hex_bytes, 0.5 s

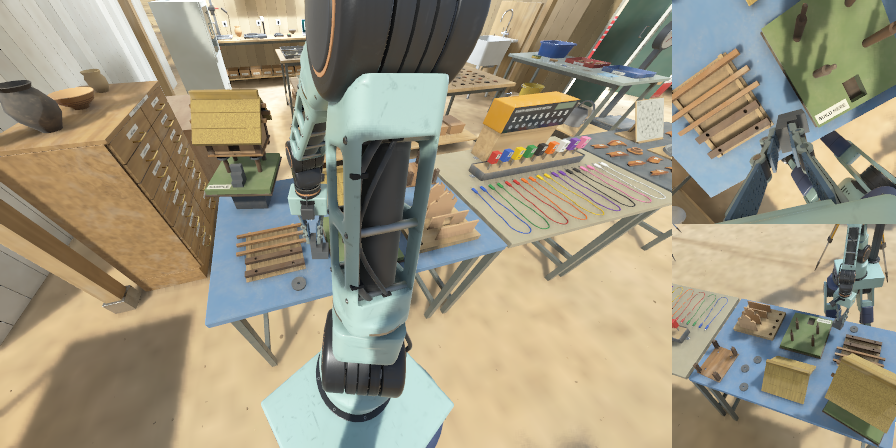R -69 528 441, 0 100 1, 100 0 -1, 17. Base. Head -39 47. Camera 652, 0 73 69, 100 0 0

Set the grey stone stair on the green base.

8A9A647DB80A7F8C79FFF800800800800800
